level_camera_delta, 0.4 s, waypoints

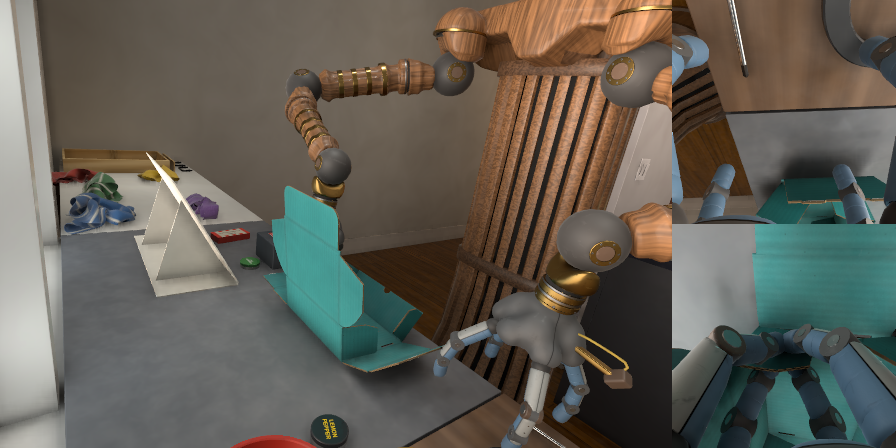R -29 408 840, -13 99 -9, 97 11 -21, 1, tips 0 -10 177, 10 -1 177, -1 10 178, -11 1 177. L 314 405 516, -14 98 15, -22 12 -97, 175, tips 0 97 179, 98 0 178, 0 -97 179, -97 0 178. Base. Camera 1323, 3 29 96, 99 -11 0

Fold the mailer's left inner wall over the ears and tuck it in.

R501509500502499498499t500523483i465501472m501464471r536499472 L499500502499500500501t500500500i500500500m500500500r499500500 B500500500
